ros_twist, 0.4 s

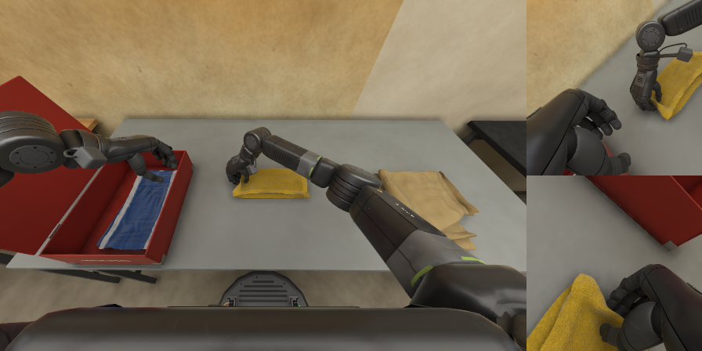R 489 92 17, 0 -16 -99, 0 99 -16, 16, tips 15 30 124, 21 62 125, 4 59 125, -12 59 122, -28 65 110. L 363 258 243, 1 -20 -98, -91 41 -9, 32, tips 15 -23 124, 21 -70 126, 4 -70 125, -13 -70 122, -28 -72 110. Base. Head 0 52. Camera 77 3 601, 60 0 -80, 0 -100 0

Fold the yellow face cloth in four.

right_twist: {linear: {x: 0.001, y: -0.011, z: -0.001}, angular: {x: -0.04, y: 0.00, z: 0.00}}
right_gripper: {position: 0.000}
right_thumb: {thumb_x: -0.001, thumb_y: 0.013, thumb_z: -0.001}
right_index: {index_x: 0.000, index_y: -0.013, index_z: 0.000}
right_middle: {middle_x: 0.000, middle_y: -0.015, middle_z: -0.001}
right_ring: {ring_x: 0.000, ring_y: -0.018, ring_z: -0.001}
right_little: {little_x: 0.000, little_y: -0.019, little_z: 0.000}
left_twist: {linear: {x: 0.000, y: 0.000, z: 0.000}, angular: {x: 0.00, y: 0.00, z: 0.00}}
left_gripper: {position: 0.032}
left_thumb: {thumb_x: 0.000, thumb_y: 0.000, thumb_z: 0.000}
left_index: {index_x: 0.000, index_y: 0.000, index_z: 0.000}
left_middle: {middle_x: 0.000, middle_y: 0.000, middle_z: 0.000}
left_ring: {ring_x: 0.000, ring_y: 0.000, ring_z: 0.000}
left_little: {little_x: 0.000, little_y: 0.000, little_z: 0.000}
cmd_vel: {linear: {x: 0.000, y: 0.000}, angular: {z: 0.000}}
head: {pan: 0.00, tilt: 0.00}
